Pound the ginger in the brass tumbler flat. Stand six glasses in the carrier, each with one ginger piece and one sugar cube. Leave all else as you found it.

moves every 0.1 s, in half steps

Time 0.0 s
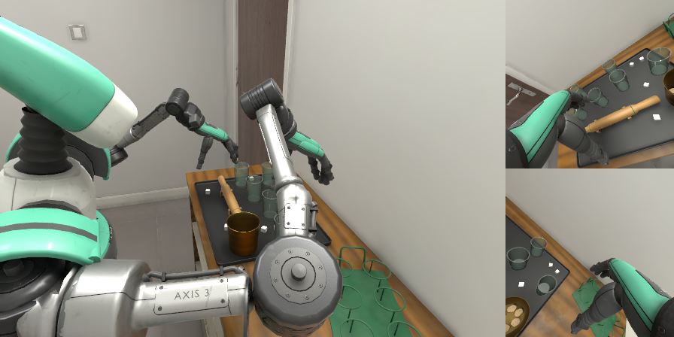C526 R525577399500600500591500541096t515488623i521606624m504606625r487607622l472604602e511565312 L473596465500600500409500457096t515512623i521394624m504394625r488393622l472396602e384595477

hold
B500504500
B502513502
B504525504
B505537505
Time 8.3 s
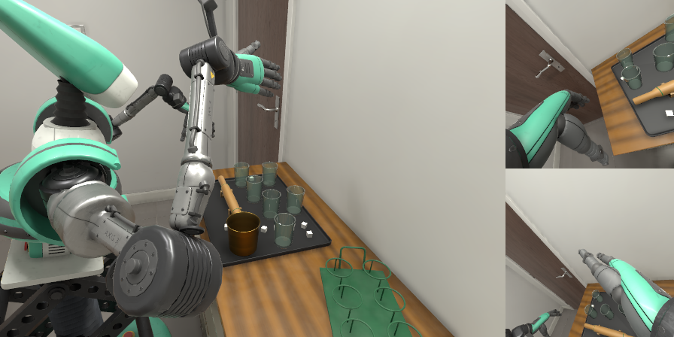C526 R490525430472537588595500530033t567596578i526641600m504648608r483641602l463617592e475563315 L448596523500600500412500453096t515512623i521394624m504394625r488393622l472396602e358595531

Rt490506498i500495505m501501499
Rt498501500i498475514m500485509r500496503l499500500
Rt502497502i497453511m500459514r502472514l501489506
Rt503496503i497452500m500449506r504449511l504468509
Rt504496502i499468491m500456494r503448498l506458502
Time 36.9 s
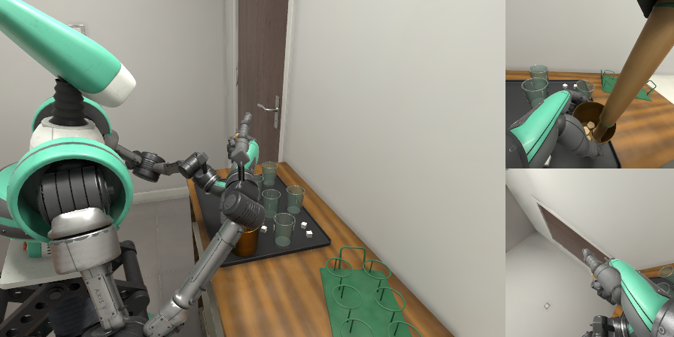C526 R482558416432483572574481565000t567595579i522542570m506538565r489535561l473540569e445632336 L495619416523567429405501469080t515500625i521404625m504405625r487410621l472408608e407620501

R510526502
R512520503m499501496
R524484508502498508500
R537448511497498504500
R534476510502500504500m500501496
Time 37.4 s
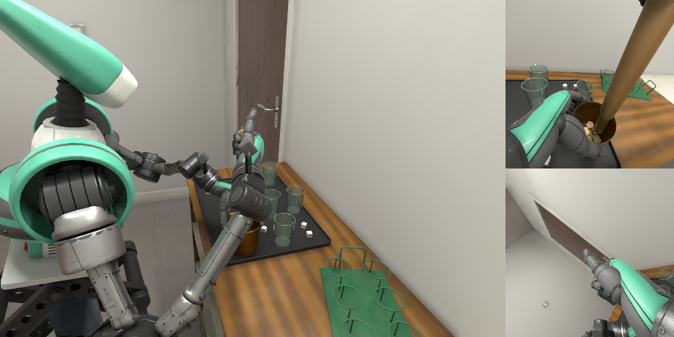C526 R485555418432485571573482566000t566595579i522542569m505538564r488535561l472540569e453629335 L495619416523567429405500469080t516500625i521404625m504406625r488411621l472408608e407620501

R520544508505502506500
R507562505507502510500
R502528504506500508500m500501496
R500488513498500505500
R496450520494500501500
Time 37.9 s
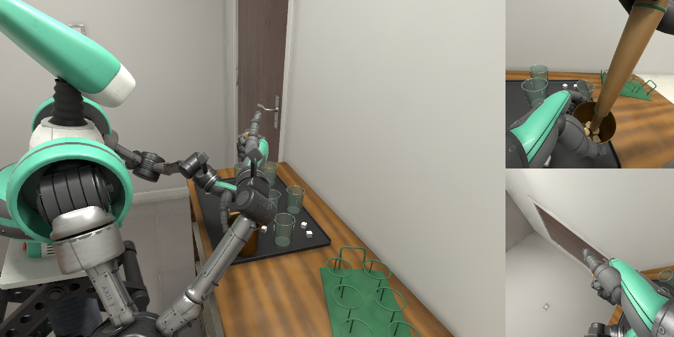C526 R488557420432484572573483566000t566595579i522542569m505537564r488535560l473540569e451630337 L495619416523567429405500470080t515500625i521404625m504405625r487411621l472408608e407620501

R488476517501500502500i500500497
R482542513507500505500m500502496
R486560509510500511500
R494528505509500509500
R503488521498498505500
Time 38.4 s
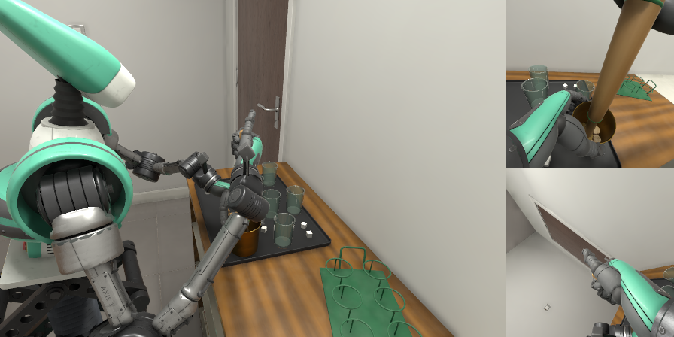C526 R484557422432481571574481565000t567595579i522541570m506538564r489535560l473540569e448632338 L495619416523567429405501469080t515500625i521404625m504405625r487410621l472408608e407619501

R505448533494498501500
R501474533501500502500e533484499
R493538526505502506500
R492558515509502509500
R495530504509500509500
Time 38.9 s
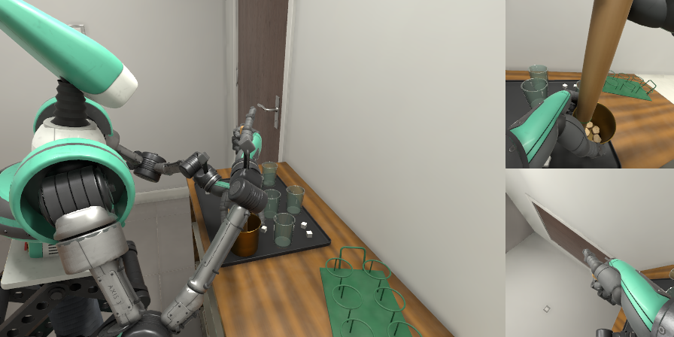C526 R484557429433481571574482565000t566595579i522542570m506538564r489535560l473539569e451631339 L495619416523567429405500470080t515500625i521404625m504405625r487410621l472408608e407620501

R503528505
Rl499500498
hold
Rr500501496
R508520503
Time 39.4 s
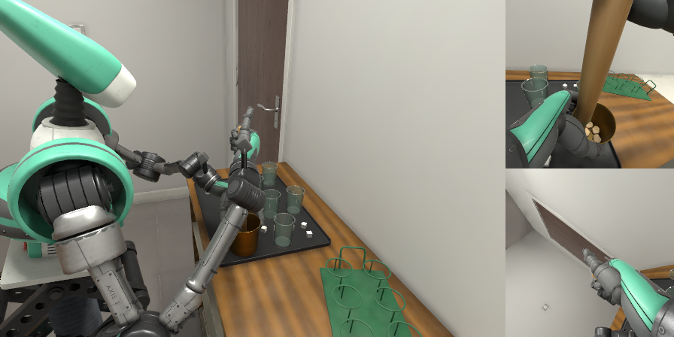C526 R483558429432483572574482565000t567595579i522542570m506538564r489535560l473539569e452630338 L495619416523567429405500470080t515500625i521404625m504405625r487410621l472408608e407620501

R510484502504500503500
R510450502499500494500
R504478500 Lt503464497i499526500r500504500
R497542499507500505500
R496558500510500511500
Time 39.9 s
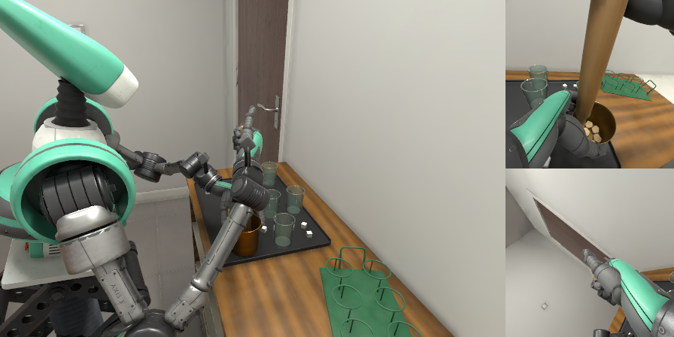C526 R484558429432483571573480565000t566595579i522541570m506538564r489535559l472539569e453630339 L495619416523567429405500470080t515500625i521404625m504405625r487411621l472408608e407620501

R497530499509500509500
R504528505505500511500
hold
hold
hold
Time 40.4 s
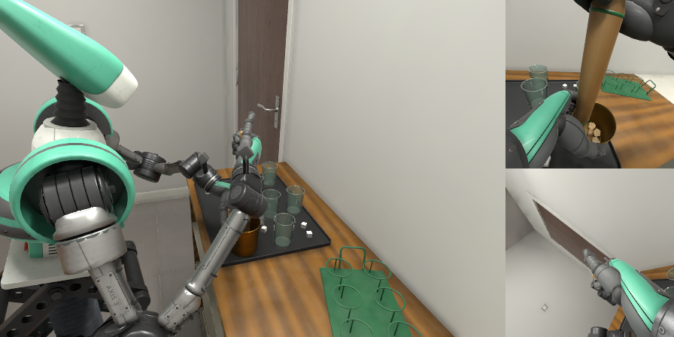C526 R484560429433482572574480565000t566595579i522541570m506538564r489535559l472539569e450632339 L495619416523567429405500470080t515500624i521404625m504406625r487411621l472408608e407620501

R501440497500498500500 L500500500r500502500
R505370491496498493500l500500498
R513310467
R518302447504500503500 L500480500
R510364457 L502374499e558452496
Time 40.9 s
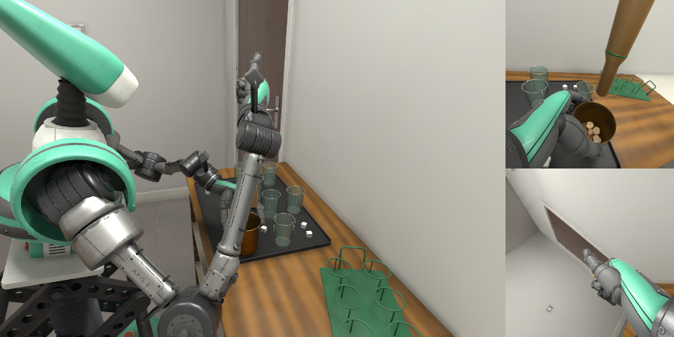C526 R487523422431485571572479566000t566595579i522541569m505538564r489534559l472539568e474613338 L495616416522567429405500470080t515500624i521404625m504406625r487411621l472408608e408619501

R502446481 L500294500500500500500e596414491
L497436499e529472499
R500508500 L497638499e436556507
R499536503 L496670502e422570505
R499562503 L495580503e461530501
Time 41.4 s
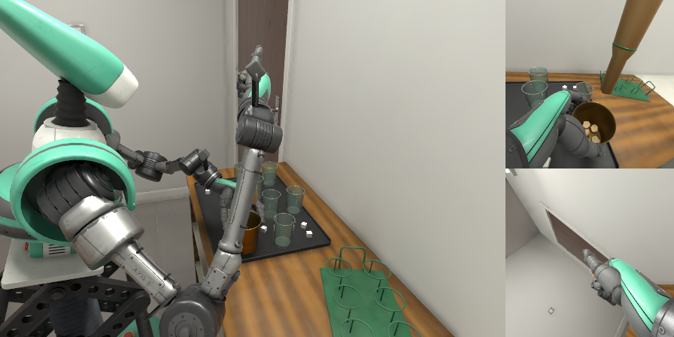C526 R487525421432484571573480566000t566595579i522541569m505538564r489534559l472539568e475611337 L495618416523567429405500470080t515500624i521404625m504406625r487411621l473408608e409619501

R497560499 L498518501
R498540496
R498518501
R499506503
hold
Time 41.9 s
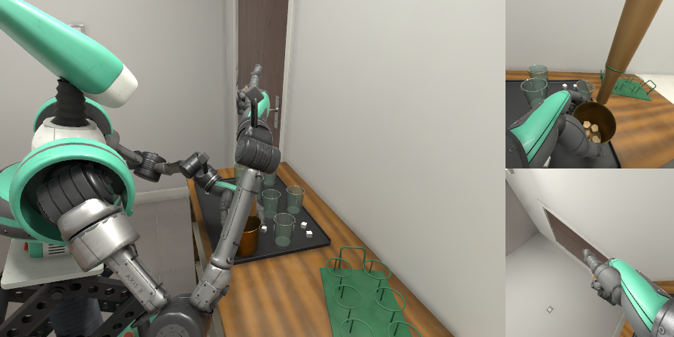C526 R487532421431484571573479565000t566595579i522541569m505538564r489534559l472539568e469618337 L495619416523567429405500470080t516500624i521404625m504406625r487411621l473408608e407620501

hold
R500534513498500501500
R499570530499500503500
R496588533
R493586528
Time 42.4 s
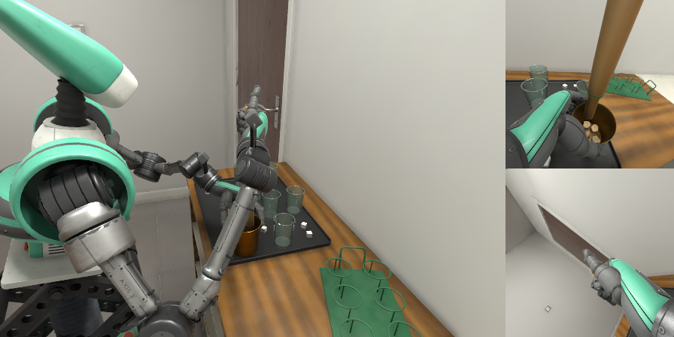C526 R487547426432483571573481565000t566595579i522541569m505538564r489534559l472539568e462624339 L495619416523567429405500470080t516500624i521404625m504406625r487411621l473408608e407620501

R495572518
R497554508
R499536503
R497522504
R491510504
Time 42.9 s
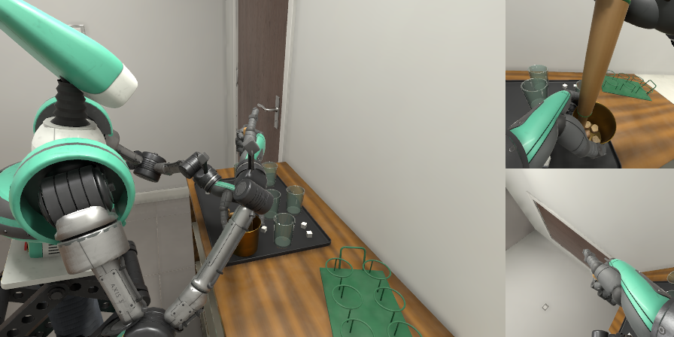C526 R486558428432483571573481565000t566595579i522541569m505538564r489534559l472539568e453631340 L495619416523567429405500470080t516500624i521404625m504406625r487411621l473408608e407620501

R482502504
R479500502
R479498499 Lt501464498i499526501
R486496498
R492490497
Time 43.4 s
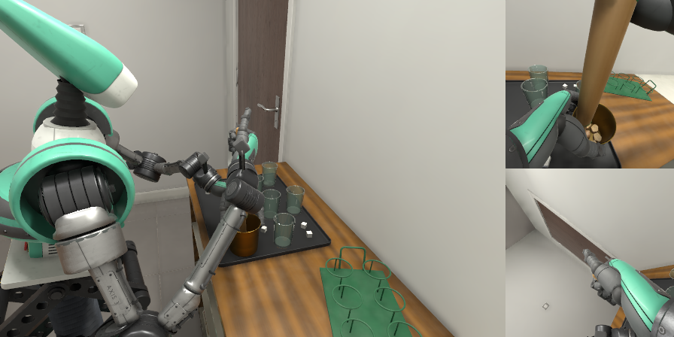C526 R482558429432483571573481565000t566595579i522541569m505538564r489534559l472539568e450631339 L495619416523567429405501470080t515500624i521405625m504406625r487411621l473408608e407620501

R498476496
R503462492
R508470480
R512486465
R510498457
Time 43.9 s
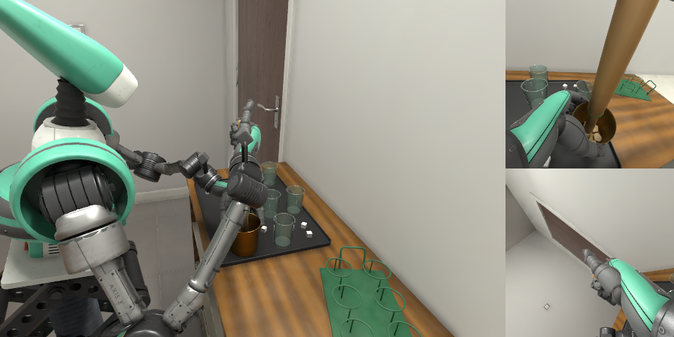C526 R483552423432483571573481565000t566595579i522541569m505538564r489534559l472539568e454629338 L495619416523567429405500470080t515501624i521405625m504406626r487411621l473408608e407620501

R504504458
R501504475
hold
R500498500
hold
R500500500
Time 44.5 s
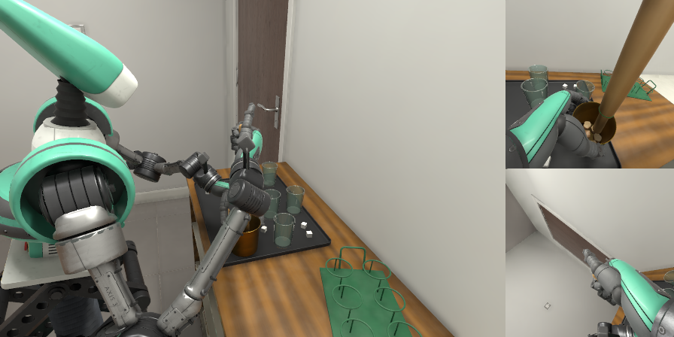C526 R484553419432483571573481566000t566595579i522541569m505538564r489534559l472539568e451630337 L495619416523567429405500470080t515501624i521405625m504406626r487411621l473408608e407620501

R499512498
R500522500
R499516507
R497506517
R496500524
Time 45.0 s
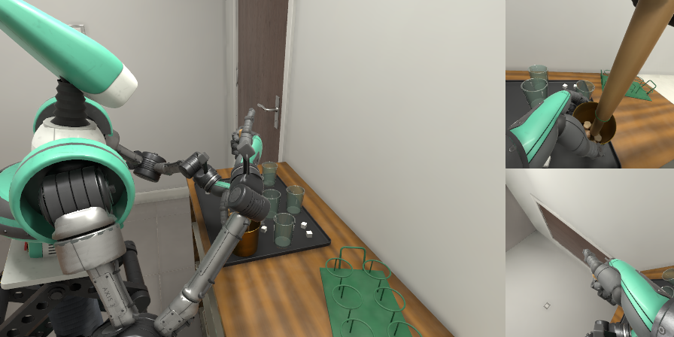C526 R484556420432483571573481566000t566595579i522541569m505538564r489534559l472539568e449631337 L495619416523567429405500470080t515501624i521405625m504406626r487411621l473408608e407620501

R497496526
R500490518
R503478505
R508450494
R515424486
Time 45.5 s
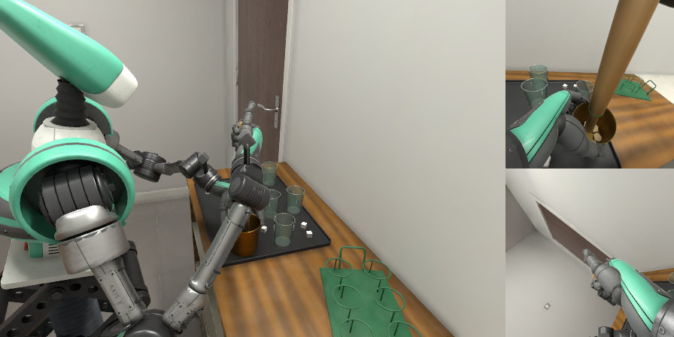C526 R484551423432483571573481566000t566595579i522541569m505538564r489534559l472539568e455628338 L495619416523567429405500470080t515501624i521405625m504406626r487411621l473408608e407620501

R517416485
R514424489
R507452492
R503480496500502500500
hold
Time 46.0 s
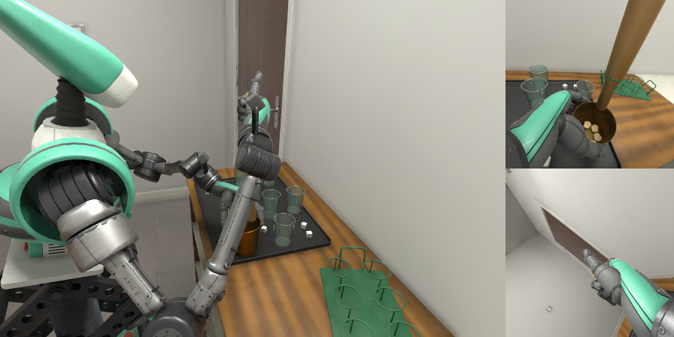C526 R487536421432484571573481565000t566595579i522541569m505538564r489534559l472539568e467620337 L495619416523567429405500470080t515501624i521405625m504406626r487411621l473408608e407620501

hold
R489538510501500502500
R481574520
R478580524501500502500
R484562521
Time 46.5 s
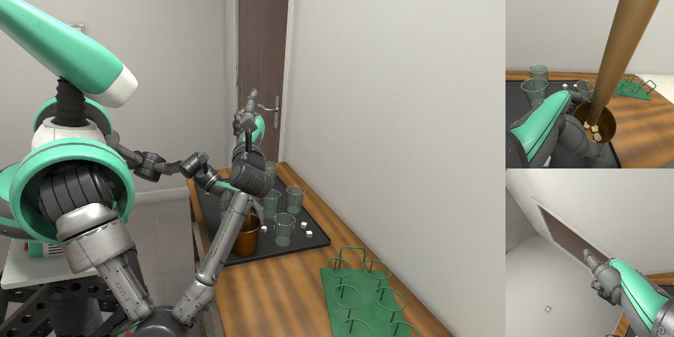C526 R484547424432482572574481565000t566595579i522541569m505538564r489534559l472539568e457627338 L495619416523567429405500470080t515501624i521405625m504406626r487411621l473408608e407620501

R489542514
R495528507 Lt502464498i498525500m500510499r501502501
R498516501
R500510500
Lr501504500
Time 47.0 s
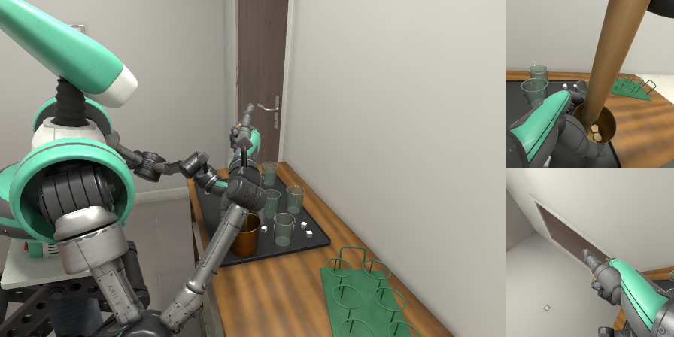C526 R483555426432482571574481565000t566595579i522541569m505538564r489534559l472539568e451631339 L495619416523567429405501470080t515501624i521405625m504406625r488411622l473408608e407620501

hold
hold
R503502496
R503504492
R505504487l500500497
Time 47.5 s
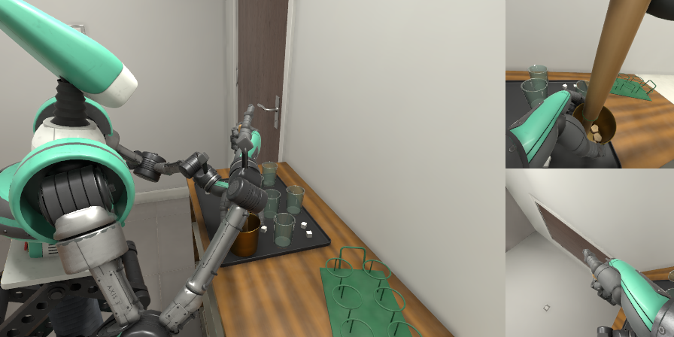C526 R483555425432482571574481565000t566595579i522541569m505538564r489535559l472539569e451631339 L495619416523567429405501470080t515501624i521405625m504406625r488411622l473408608e407620501

R507504483
R509504482
R508502485
R505496488
R504482494
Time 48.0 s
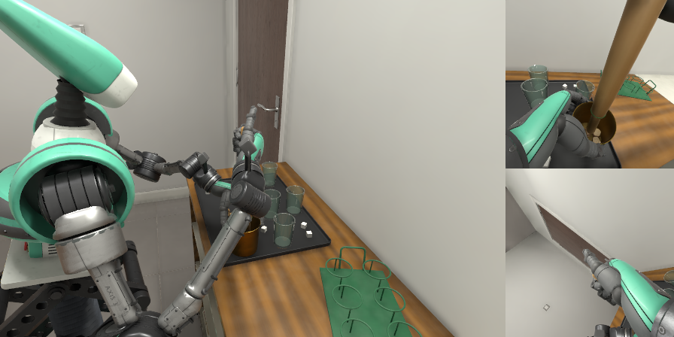C526 R485555422432483572574481565000t566595579i522541569m505538564r489534559l472539568e451630338 L495619416523567429405501470080t515501624i521405625m504406625r488411622l473408608e407620501

R504452498
R504426500m500501496
R508416498
R508422498
R504450498i500500497
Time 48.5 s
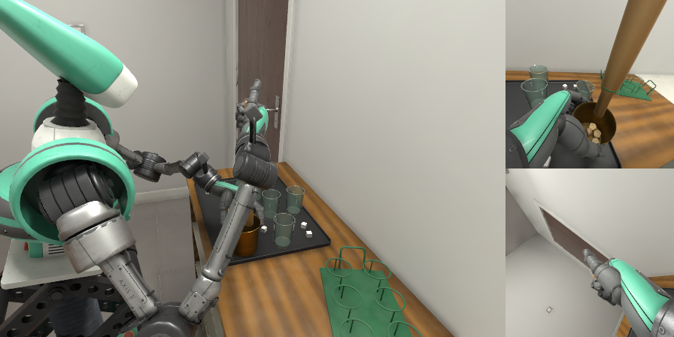C526 R487538421432482571573481565000t566595579i522541569m506537563r489534559l472538568e464621337 L495619416523567429405501470080t515501624i521405625m504406625r488411622l473408608e407620501

Rm500501496
hold
hold
R493538508
R484574517502500499500
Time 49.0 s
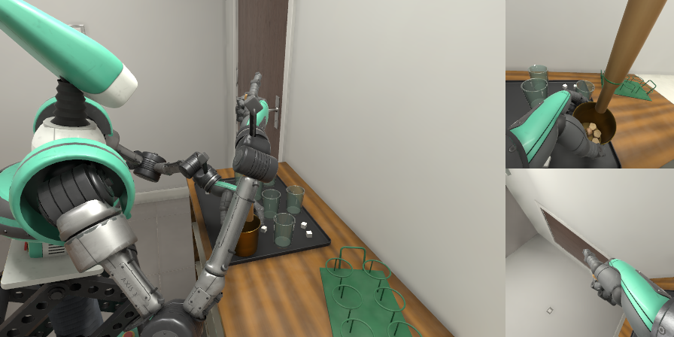C526 R486538421432482571574481565000t566595579i522541569m506537563r489534559l472538568e464622337 L495619416523567429405501470080t515501624i520405625m504406625r488411622l473408608e407620501

R479580521
R483564520
R488544512
R495528504
R498518501
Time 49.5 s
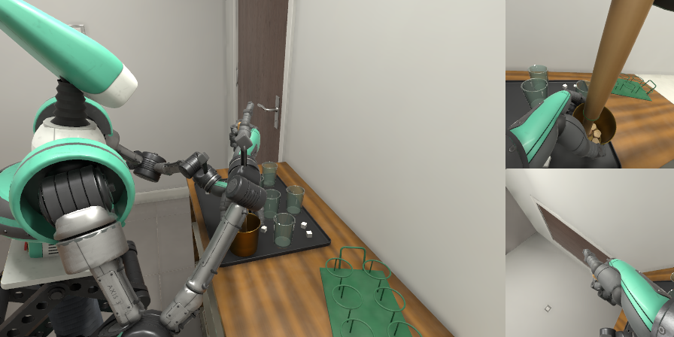C526 R483554425432481571574480565000t566595579i522541569m506537563r489534559l472538568e451631339 L495619416523567429405501470080t515501624i520405625m504406625r488411622l473408608e407620501

R500514500 Lt503463497i500525500r500503500
R500508500
hold
hold
L499500498
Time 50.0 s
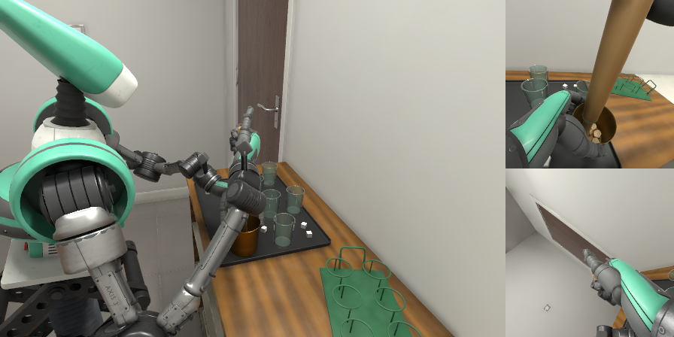C526 R483556425432482571574481565000t566595579i522541569m506537563r489534559l472538568e450631339 L495619416523567429405501470080t516501624i521405625m504406625r488411622l473408608e407620501

R498496501
R498488505
R500476504e523486493
R509452491
R517428476
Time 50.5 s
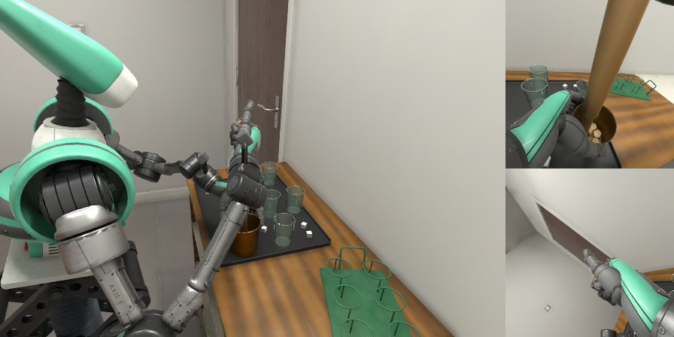C526 R484551425432482571573481565000t566595579i522541569m506537563r489534559l472538568e455629338 L495619416523567429405501470080t516501624i521405625m504406625r488411622l473408608e407620501

R518416473
R516422479
R509450487
R502480495
hold
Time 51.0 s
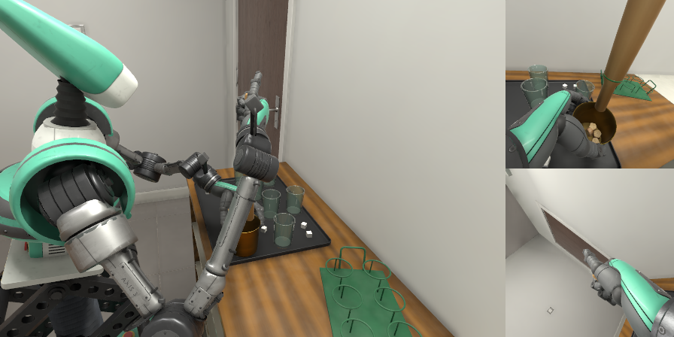C526 R487536421432482571573481565000t566595579i522541569m506537563r489534559l472538568e466620336 L495619416523567429405501470080t516501624i521405625m504406625r488411622l473408608e407620501

L500500500
R498506501
R493538508
R485572514
R481580516
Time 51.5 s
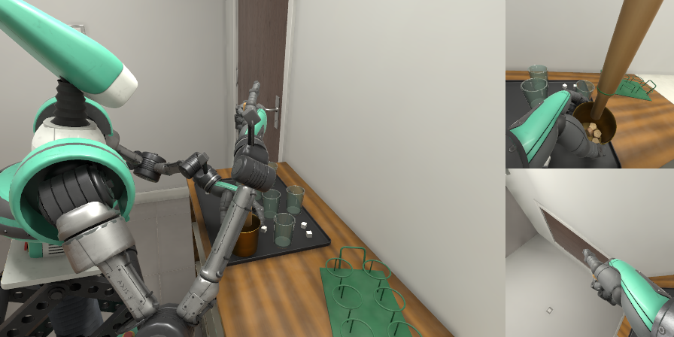C526 R485543422432481571574481565000t566595579i522541569m506537563r489534559l472538568e460625337 L495619416523567429405501470080t516501624i521405625m504407625r488411622l473408608e407620501

R482568513
R489546510
R497528504
R500516500
R500510500497500499500
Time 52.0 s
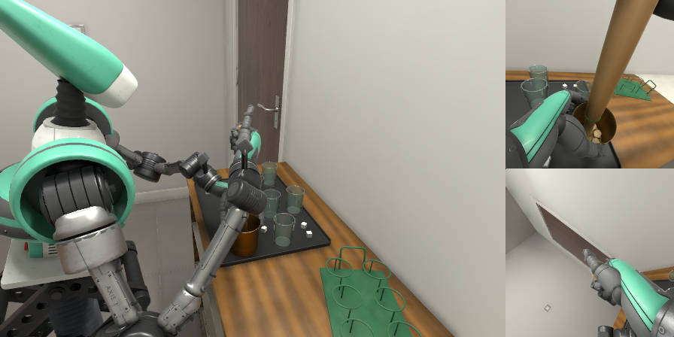C526 R483555424432481571574480565000t566595579i522541569m506537563r489534559l472538568e450631338 L495619416523567429405501470080t516501624i521405625m504407625r488411622l473408608e407620501

R500506500
hold
hold
R501506506
R499508512
